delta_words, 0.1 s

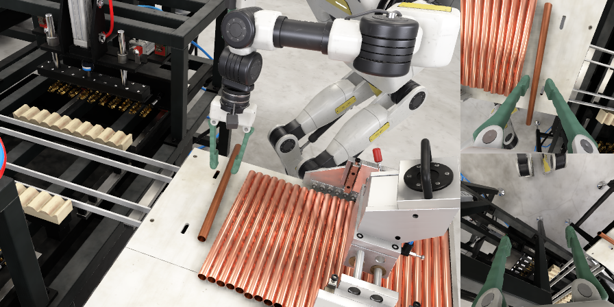R 67 588 1290, 0 100 0, 44 0 -90, 124. L 43 694 840, -6 99 -16, -97 -2 24, 35. Camera 1526, 5 62 79, 100 -8 0

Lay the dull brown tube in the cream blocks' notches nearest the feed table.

R right 0 L left 1 down 15 near 2
